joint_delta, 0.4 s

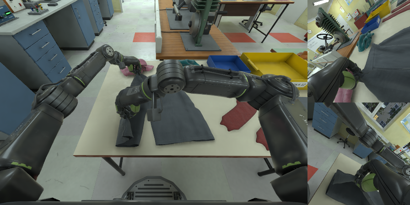R joints 82 23 -77 119 76 -59 17, 343 92 156, 2 14 -99, 18 97 14, 0, tips 16 45 122, 21 58 126, 4 56 124, -13 53 122, -28 55 109. L joints 73 18 -59 44 89 -53 -39, 700 103 73, 13 -16 -98, -62 75 -20, 0, tips 10 -50 119, 22 -57 125, 4 -62 127, -12 -51 122, -27 -53 109. Torso joints 335. Base. Head 0 50. Camera 101 1 519, 64 0 -77, 0 -100 0

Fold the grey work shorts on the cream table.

R499503501502501501499500t501510496i499489496m500500499r500500500l500500500 L501498499499498501502500t510473483i498522489m501517492r500501499l500500500 B501495500 E499500
